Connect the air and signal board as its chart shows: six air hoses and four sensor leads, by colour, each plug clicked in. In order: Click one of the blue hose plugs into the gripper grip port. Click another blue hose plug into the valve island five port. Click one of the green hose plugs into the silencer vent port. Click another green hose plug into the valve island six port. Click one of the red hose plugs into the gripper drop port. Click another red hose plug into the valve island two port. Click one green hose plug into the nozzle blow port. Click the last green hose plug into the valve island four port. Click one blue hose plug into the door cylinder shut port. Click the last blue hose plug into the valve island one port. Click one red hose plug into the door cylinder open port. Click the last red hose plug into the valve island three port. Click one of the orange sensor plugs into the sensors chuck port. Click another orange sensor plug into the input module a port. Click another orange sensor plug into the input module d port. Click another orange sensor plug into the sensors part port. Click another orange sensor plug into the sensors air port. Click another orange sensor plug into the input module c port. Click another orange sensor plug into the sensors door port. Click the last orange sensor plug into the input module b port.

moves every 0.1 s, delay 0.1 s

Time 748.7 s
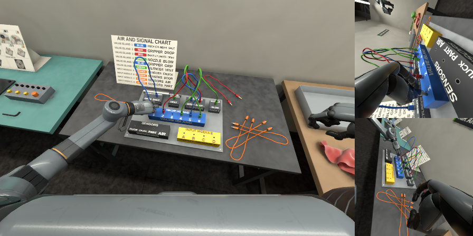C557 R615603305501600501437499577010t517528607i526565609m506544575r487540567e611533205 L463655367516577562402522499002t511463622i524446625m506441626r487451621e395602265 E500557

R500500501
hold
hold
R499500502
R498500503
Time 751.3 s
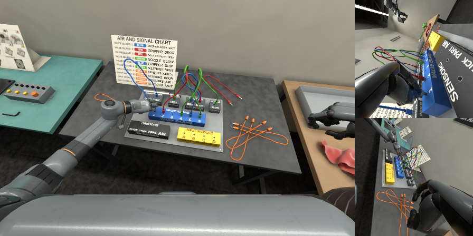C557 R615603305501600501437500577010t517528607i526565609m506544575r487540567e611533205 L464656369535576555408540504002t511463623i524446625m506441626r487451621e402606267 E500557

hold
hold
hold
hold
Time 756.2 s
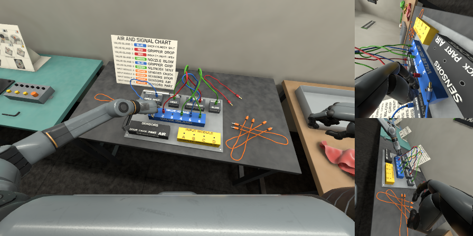C557 R615603305501600500437500577010t517528607i526565609m506544575r487540567e611533205 L464653366499579561400505493000t516461622i524445625m506445625r487446621e389589274 E500557

L491484478500497500500i501491500r499490500
L487488475499495500500t500504500
L485490473499494500500m500499500
L483490473500493500500t501500500
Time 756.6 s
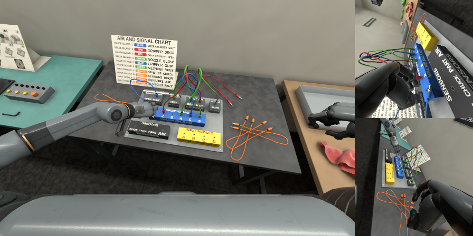C557 R615603305501600500437500577010t517528607i526565609m506544575r487540567e611533205 L460647356495579561401505486022t516473623i525434625m506434625r486434621e381580269 E500557

L483492475500493500500t501499500i500501499
L486494480500495500500
L491496487500497500500
hold
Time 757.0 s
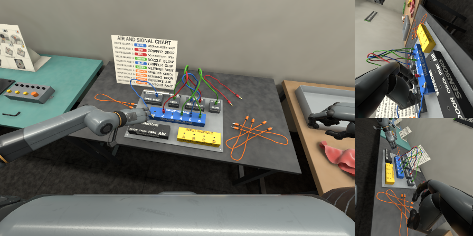C557 R615603305501600501437500577010t517528607i526565609m506544575r487540567e611533205 L453644346490579561402505478021t517472623i525435624m506434625r486434621e375573260 E500557

hold
hold
L500500500
hold
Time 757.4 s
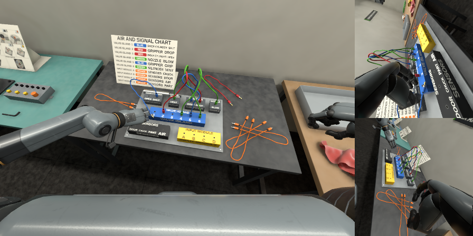C557 R615603305501600500437500577010t517528607i526565609m506544575r487540567e611533205 L453644345490579560403505478021t517472623i525435624m506434625r486434621e374573258 E500557

L501498500
L503497501500500499500
L505495503500500497500
L507492504500501496500
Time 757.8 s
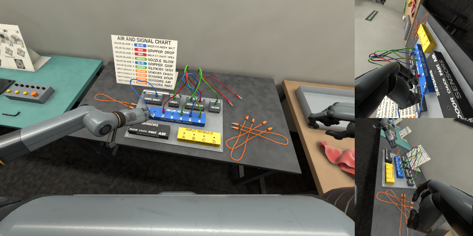C557 R615603305501600501437500577010t517528607i526565609m506544575r487540567e611533205 L454643345491579560403506478021t517472623i525435624m506434625r486434621e375573258 E500557

L508489506501501496500e501500503
L509487508502501495500e501503502
L510485509502501493500e501502503
L510481511502500492500e502502504
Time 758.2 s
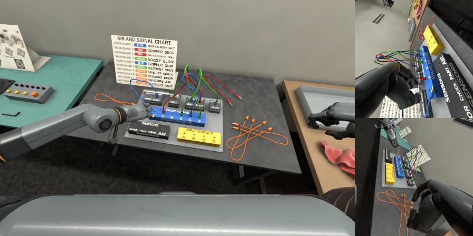C557 R615603305501600500437500577010t517528607i526565609m506544575r487540567e611532205 L458638348498579562403513479021t517472623i525435624m506434625r486434621e375573260 E500557

L510479513503500492500e502502504
L509477516504499492500e502501506
L507475519504498491500e502501506
L505474521504497491500e502501506
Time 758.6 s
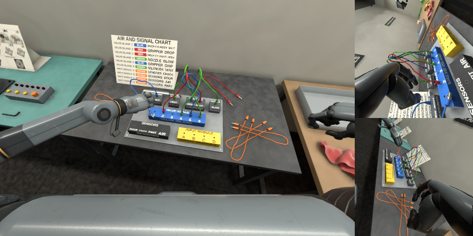C557 R615603305501600500437500577010t517528607i526565609m506544575r487540567e611533205 L462628355506576565406526479021t517472623i525435624m506434625r486434621e376573262 E500557

L501473524505496491500e503501507
L498472527505495491500
L494474529504493492500
L491476530504491493500
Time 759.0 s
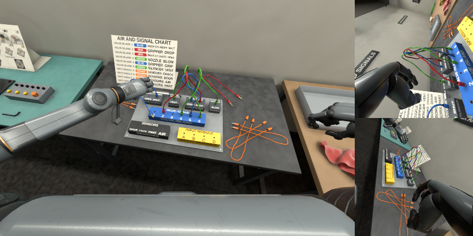C557 R615603305501600501437500577010t517528607i526565609m506544575r487540567e611533205 L462616366512570570412540475021t517472623i525435624m506434625r486434621e377574264 E500557

L487478531503490493500
L482481531501489494500e503500509
L479486531500489496500e503502507
L473493532498487497500e504502509
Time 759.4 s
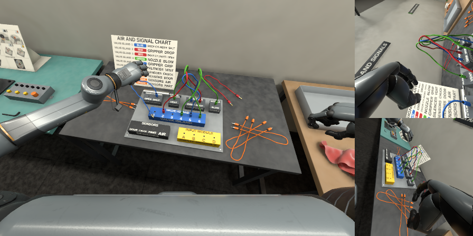C557 R615603305501600500437500577010t517528607i526565609m506544575r487540567e611532205 L456607379508567573420549464021t517472623i525435624m506434625r486434621e378574268 E500557

L473499529496487498500e504501509
L474503525495488499500e504501508
L476509521493490500500e505502509
L477514517491491501500e504500509
